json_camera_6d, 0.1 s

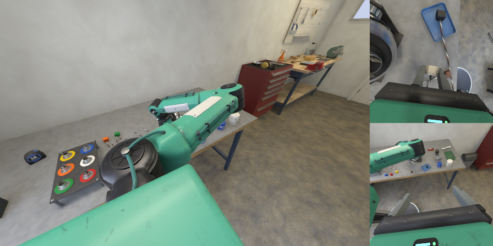R 416 13 175, -32 5 95, 86 -40 32, 110. L -63 63 778, 41 71 57, 41 41 -81, 31. Camera 621, 0 -78 -62
{"right": {"position": [0.416, 0.013, 0.175], "rotation": [-0.394, -0.915, -0.081, 0.861, -0.399, 0.316], "gripper": 0.110}, "left": {"position": [-0.063, 0.063, 0.778], "rotation": [0.814, -0.568, 0.125, 0.413, 0.413, -0.812], "gripper": 0.031}}

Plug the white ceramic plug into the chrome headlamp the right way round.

{"right": {"position": [0.416, 0.013, 0.175], "rotation": [-0.394, -0.915, -0.082, 0.861, -0.399, 0.315], "gripper": 0.110}, "left": {"position": [-0.065, 0.052, 0.773], "rotation": [0.761, -0.591, 0.268, 0.534, 0.334, -0.777], "gripper": 0.022}}
